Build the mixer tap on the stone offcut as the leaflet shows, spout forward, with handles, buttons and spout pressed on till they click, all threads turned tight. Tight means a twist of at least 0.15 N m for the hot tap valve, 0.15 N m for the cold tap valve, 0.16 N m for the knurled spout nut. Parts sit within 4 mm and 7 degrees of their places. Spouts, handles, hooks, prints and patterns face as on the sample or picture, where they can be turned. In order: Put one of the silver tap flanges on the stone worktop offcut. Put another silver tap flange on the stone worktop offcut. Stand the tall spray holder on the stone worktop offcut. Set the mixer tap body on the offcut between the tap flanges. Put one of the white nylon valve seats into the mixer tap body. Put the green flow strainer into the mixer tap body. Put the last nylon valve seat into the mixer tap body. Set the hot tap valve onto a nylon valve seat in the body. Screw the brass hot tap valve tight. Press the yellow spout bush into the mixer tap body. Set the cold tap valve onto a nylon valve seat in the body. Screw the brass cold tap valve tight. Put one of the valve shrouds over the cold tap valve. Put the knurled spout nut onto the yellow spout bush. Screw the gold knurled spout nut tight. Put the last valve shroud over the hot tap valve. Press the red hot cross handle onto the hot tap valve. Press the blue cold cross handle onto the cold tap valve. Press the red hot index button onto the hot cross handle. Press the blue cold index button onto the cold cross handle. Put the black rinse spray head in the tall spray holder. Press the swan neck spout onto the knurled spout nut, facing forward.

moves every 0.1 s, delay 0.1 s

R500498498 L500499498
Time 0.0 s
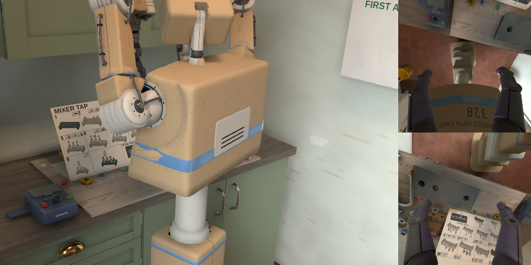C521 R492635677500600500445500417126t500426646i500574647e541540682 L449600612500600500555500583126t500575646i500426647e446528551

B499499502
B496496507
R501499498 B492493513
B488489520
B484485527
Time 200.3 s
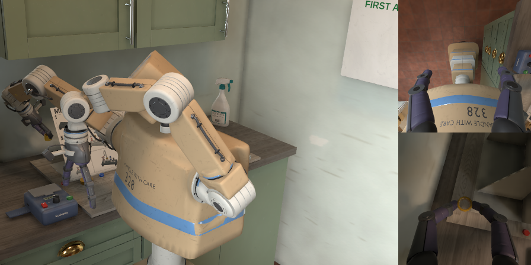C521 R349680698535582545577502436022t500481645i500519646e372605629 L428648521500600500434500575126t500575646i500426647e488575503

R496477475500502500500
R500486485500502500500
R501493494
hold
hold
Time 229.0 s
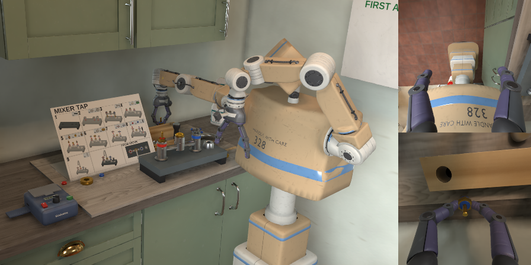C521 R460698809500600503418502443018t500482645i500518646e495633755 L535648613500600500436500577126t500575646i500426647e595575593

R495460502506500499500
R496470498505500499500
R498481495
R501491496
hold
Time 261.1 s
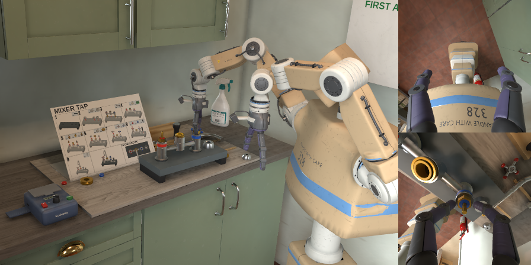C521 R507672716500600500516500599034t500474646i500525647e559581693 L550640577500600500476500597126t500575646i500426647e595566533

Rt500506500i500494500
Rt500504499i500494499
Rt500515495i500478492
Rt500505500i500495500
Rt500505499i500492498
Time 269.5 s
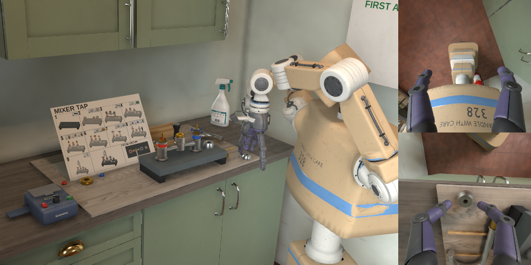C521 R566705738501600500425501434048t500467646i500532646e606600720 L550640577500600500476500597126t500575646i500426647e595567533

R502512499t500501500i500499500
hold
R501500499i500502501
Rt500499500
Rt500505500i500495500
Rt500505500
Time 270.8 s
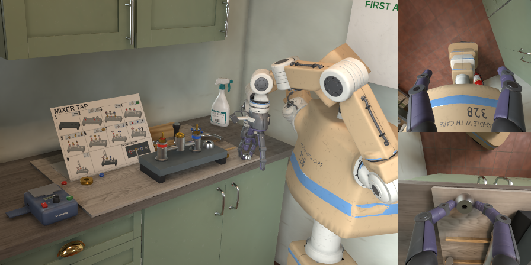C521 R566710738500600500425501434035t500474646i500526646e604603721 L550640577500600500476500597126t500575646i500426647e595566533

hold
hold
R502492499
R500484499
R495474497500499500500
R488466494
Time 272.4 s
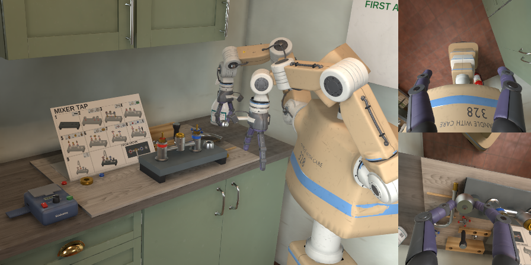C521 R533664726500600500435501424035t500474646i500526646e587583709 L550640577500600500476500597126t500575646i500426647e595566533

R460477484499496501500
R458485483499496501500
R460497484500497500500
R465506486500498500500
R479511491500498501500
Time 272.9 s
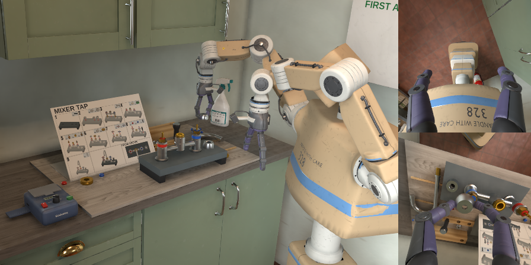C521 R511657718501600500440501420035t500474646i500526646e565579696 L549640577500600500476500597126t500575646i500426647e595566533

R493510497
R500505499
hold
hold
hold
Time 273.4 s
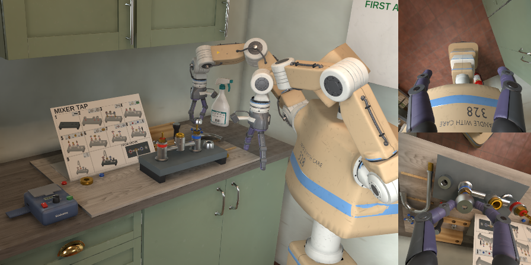C521 R506661716500600500442500419035t500474646i500526646e560582695 L550640577500600500476500597126t500575646i500426647e595566533

hold
hold
R502499500
R502501499
R502503499
R502503499
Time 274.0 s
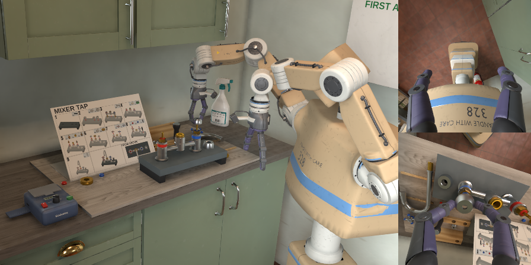C521 R506662716500600500441500419035t500474646i500526646e560582695 L550640577500600500476500597126t500575646i500426647e595566533

R502503499
R502504499
R502504499
R502504498
R502504498
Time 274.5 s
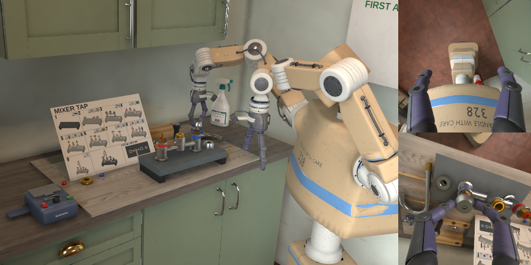C521 R506665716500600500441500419035t500474646i500526646e560584697 L550640577500600500476500597126t500575646i500426647e595566533

R502503499
R502503500
R502504499
R502504499
R502504499
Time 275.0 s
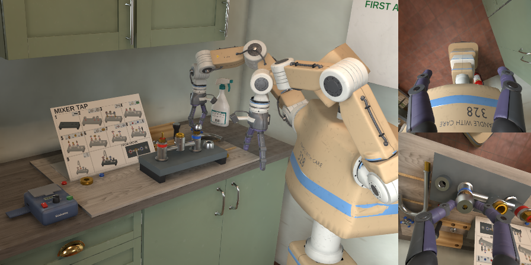C521 R506668716500600500441500419035t500474646i500526646e560585698 L550640577500600500476500597126t500575646i500426647e595566533

R501504499
R501504499
R502503499
R502503499
R502504499
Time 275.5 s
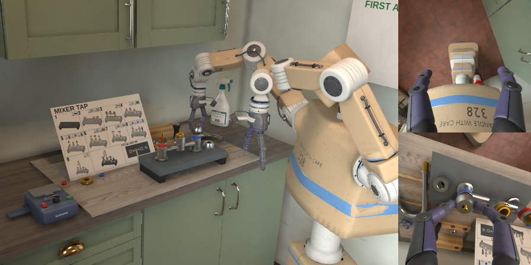C521 R506671716500600500441500419035t500474646i500526646e560586699 L550640577500600500476500597126t500575646i500426647e595566533

R502504499
R502503499
hold
hold
Rt500510497i500484495
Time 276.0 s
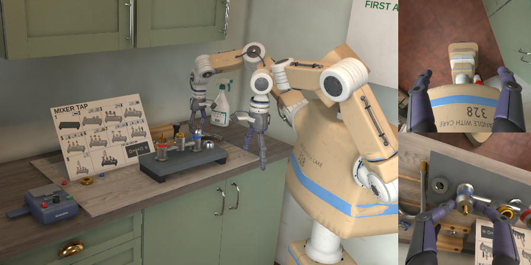C521 R506673716500600500442500419037t500473646i500527647e560587700 L550640577500600500476500597126t500575646i500426647e595566533

Rt500503499i500495499
Rt500499500i500501500
Rt500497500i500503500
Rt500495500i500505500
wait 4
R501494499
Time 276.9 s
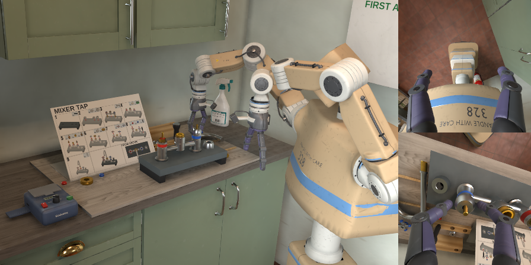C521 R506673716500600500441500419047t500468646i500532647e560588700 L550640577500600500476500597126t500575646i500426647e595566533

R501490499t500494500i500506500
R502483499500501501500t500492500i500507500
R501477500501503502500
R498476503502507506500
R496478506503510509500
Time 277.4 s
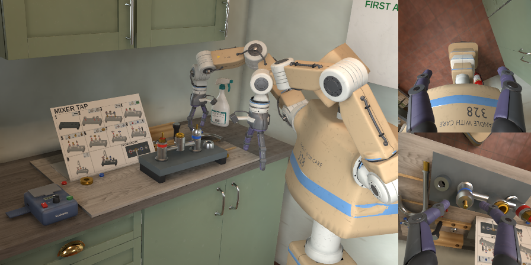C521 R506667717499600500440499420060t500461646i500538647e561585699 L550640577500600500476500597126t500575646i500426647e595566533

R497484505503508508500
R498489503502505505500
R499493501501503502500
hold
hold
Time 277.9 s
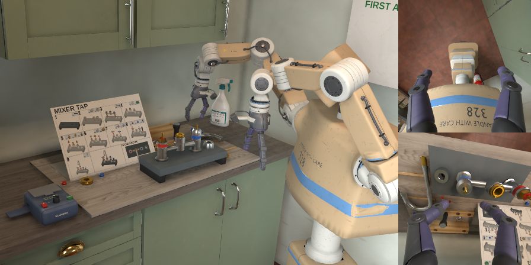C521 R504660719488599505431495428061t500460646i500539647e567583701 L550640577500600500476500597126t500575646i500426647e595566533

hold
hold
B504497506
B512492517
B521487529
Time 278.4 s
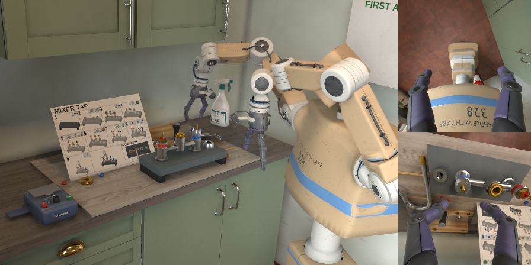C521 R501659718487599505432495427061t500460646i500539647e565583701 L549640576500600500475500597126t500575646i500426647e595566533

B528483540
R498500499 B534479549
B540476557
B543474560
B545473563
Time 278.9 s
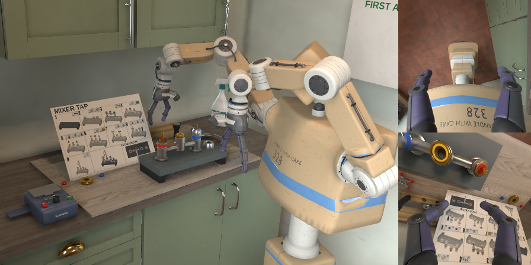C521 R459660701487599503445495417061t500460646i500539647e529583695 L531640570500600500459500591126t500575646i500426647e585567535

B545474563
B543475559
B538477553
B533481546
B525485535
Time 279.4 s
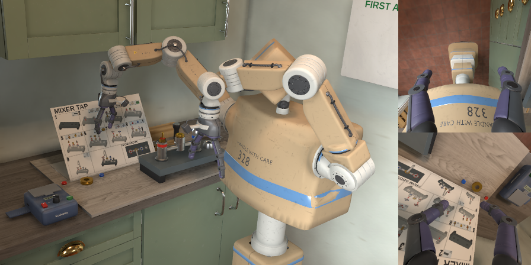C521 R412660669487599500465496407062t500460646i500539647e482582679 L511640557500600500440500580126t500575646i500426647e572566534

B517489525
B508495512
hold
hold
hold
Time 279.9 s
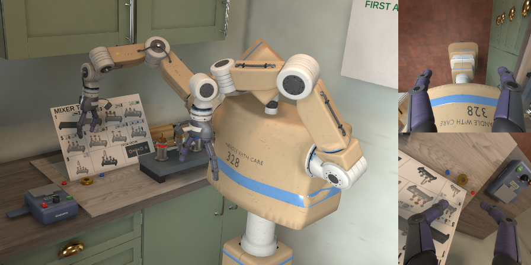C521 R402660659487599499470495405062t500460646i500539647e466582671 L507640552500600500435500576126t500575646i500426647e567566533

hold
hold
hold
hold
R503503499
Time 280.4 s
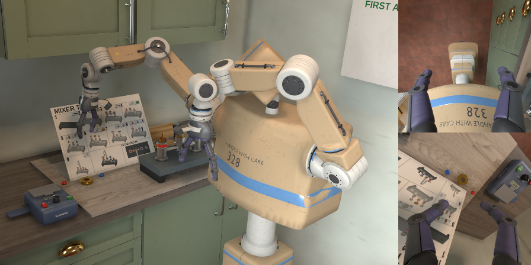C521 R401660659487599499470495405062t500460646i500539647e466583671 L506640552500600500435500576126t500575646i500426647e567566534

R502509498500502499500 L502499500
R501519498500504498500
R501529498499506498500
R501538498499508497500
R501542499499510496500
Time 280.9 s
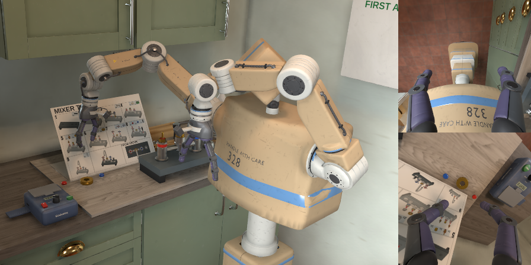C521 R401671658490600499464496407062t500460646i500539647e463587671 L506640552500600500435500576126t500575646i500426647e567566534

R500543501500511495500
R499542502500511495500
R499538503500509497500
R500533504500507498500
R500522503499504499500
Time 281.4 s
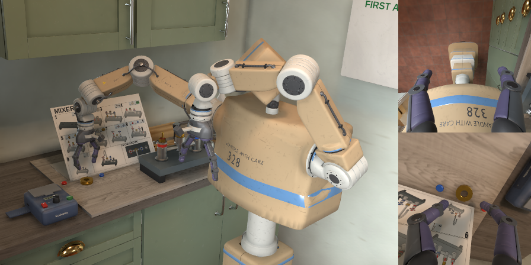C521 R400694659499600501447500415062t500460646i500539647e454600668 L506640552500600500435500576126t500575646i500426647e567566534

R501512501
R502504499500501500500
hold
hold
hold
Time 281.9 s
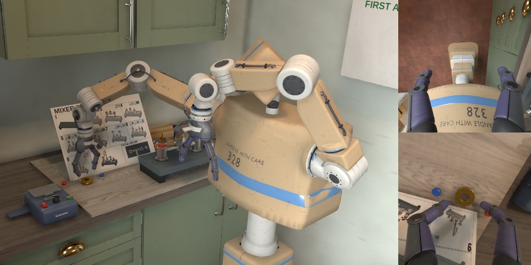C521 R400700659500600500444500417062t500460646i500539647e451605667 L506640552500600500435500576126t500575646i500426647e567566534

R502503501
R502508501t500505500i500496500
R502514501t500506500i500491499
R502518500t500504500i500496500
R502515500t500508499i500488498
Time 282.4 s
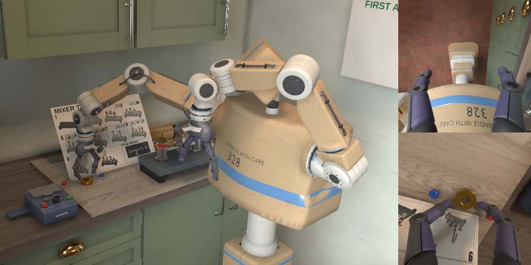C521 R400705659501600500444501417052t500465646i500533646e450607667 L506640552500600500435500576126t500575646i500426647e567566534

R502510500t500500501i500502500
R502505500t500498501
Ri500505501
Ri500502501
Rt500506500i500496501
Ri500495500
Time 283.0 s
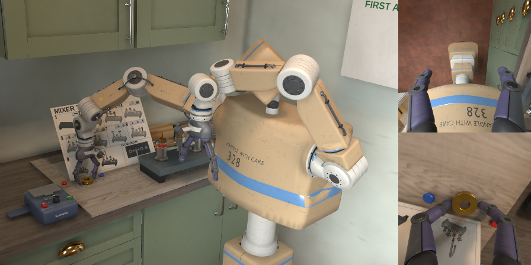C521 R400710659500600500444500417053t500465646i500535647e449610667 L506640552500600500435500576126t500575646i500426647e567566534

Rt500506500i500495500
Rt500505499i500493499
Rt500514496i500480494
Rt500522492i500467488
Rt500525491i500464486
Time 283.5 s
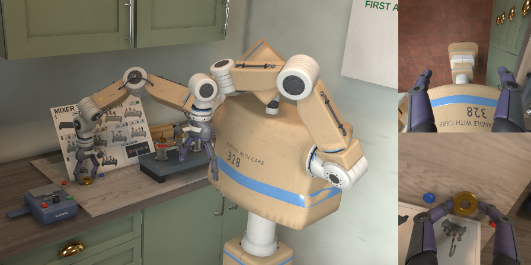C521 R400710659500600500444500417044t500470646i500531647e449610667 L506640552500600500435500576126t500575646i500426647e567566534

Rt500525491i500464486
hold
hold
R502492500500499500500
R503485500500496500500
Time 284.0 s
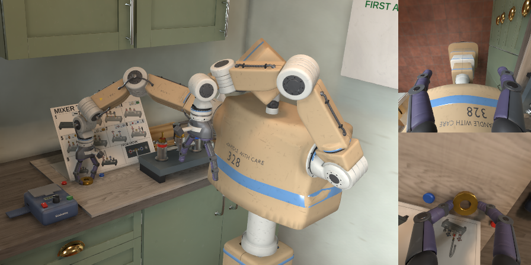C521 R400709659500600500444500417042t500472646i500530646e449610667 L506640552500600500435500576126t500575646i500426647e567566534

R508476497500486501500
R513471495500476501500
R517470494500469500500
R518472494500465499500
R517475495500465500500
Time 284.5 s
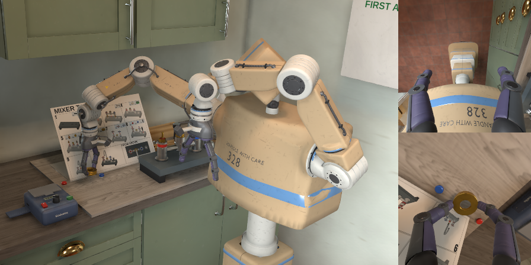C521 R405697657499600500481500402042t500472646i500530646e454601670 L507640552500600500435500576126t500575646i500426647e567566534

R517477495500465500500
R517478495500464500500
R516480496500465500500
R515480496501465500500
R516480496501464500500e511480494
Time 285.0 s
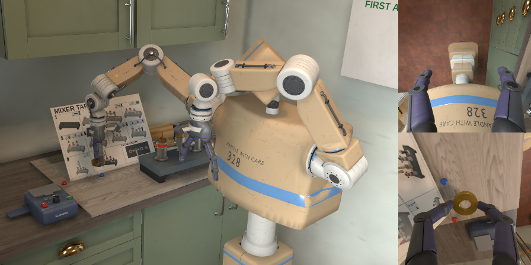C521 R413686655499600499545500411042t500472646i500530646e461590673 L506640552500600500435500576126t500575646i500426647e567566534

R516481496500465500500e512481494
R516481497500465500500
R516481497500465500500e512488500
R516481497500464500500e511492505
R516482498500464500500e510496509
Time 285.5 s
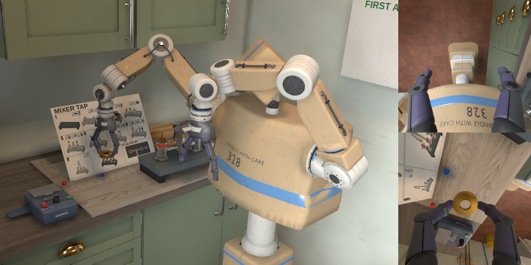C521 R421676653499600499591501458042t500472646i500530646e469580672 L506640552500600500435500576126t500575646i500426647e567566534

R517482498500465500500e510499511
R518480497500464500500e511499511
R518479497501464500500e511498510
R519479498501465500500e512498510
R521478498500465500500e513499510
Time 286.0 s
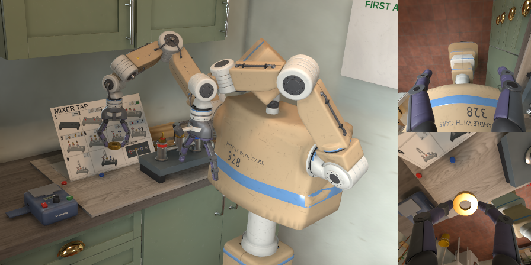C521 R429666652499600499597502524042t500472646i500530646e477578679 L506640552500600500435500576126t500575646i500426647e567566534

R521477499500467500500e514497509
R521477500501471500500e516493505
R517482500501479500500e514492501
R513487499500487500500
R508492499500494500500
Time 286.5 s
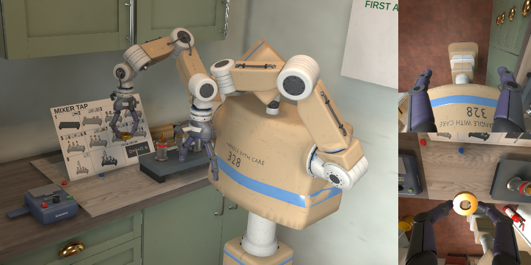C521 R439656652498600499573502569042t500472646i500530646e486575683 L507640552500600500435500576126t500575646i500426647e567567534

hold
hold
hold
hold
B499500499
B491499492
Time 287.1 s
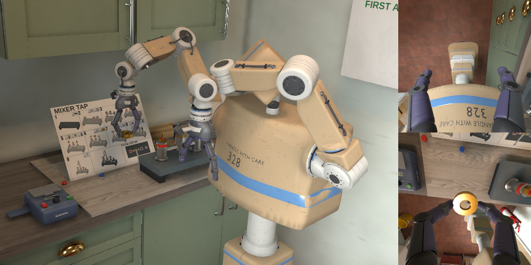C521 R440655652499600499571502571042t500472646i500530646e487575683 L506640552500600500435500576126t500575646i500426647e567567534

B477497478
B463495464
R505498505 B452495454
B448495451
B449494452
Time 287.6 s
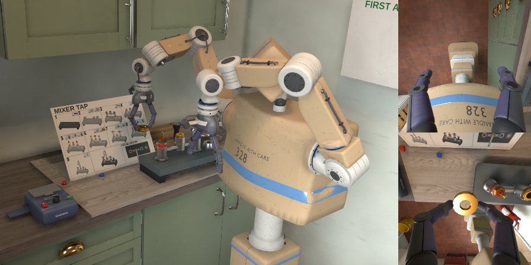C521 R456655675498600499577502564042t500472646i500530646e508575702 L513640569500600500443500582126t500575646i500426647e572566545

B458495461
B472497473
B487499487
hold
hold
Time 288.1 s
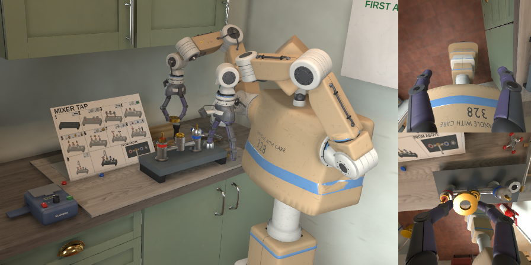C521 R482655701498600499584503554042t500472646i500530646e534574720 L525640589500600500453500588126t500575646i500426647e578567558

hold
hold
hold
hold
hold
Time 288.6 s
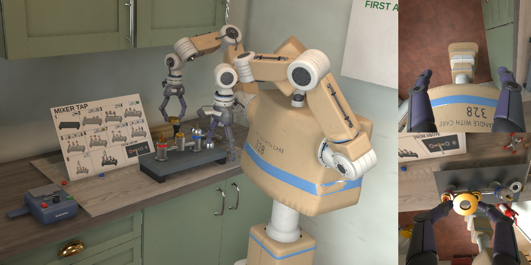C521 R481655701498600499584502554042t500472646i500530646e534575721 L524640589500600500453500588126t500575646i500426647e579567558

hold
hold
R505500500500496500500
R508502500500490500500
R510504500500481500500
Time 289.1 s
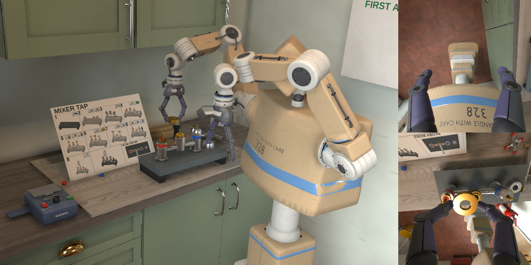C521 R481656700499600499583502556042t500472646i500530646e534575721 L524640589500600500453500588126t500575646i500426647e579567558

R511505500501473500500e500508509
R511506500501467500500e500510510
R511507501501464499500
R512507502501466499500
R511506501500469500500
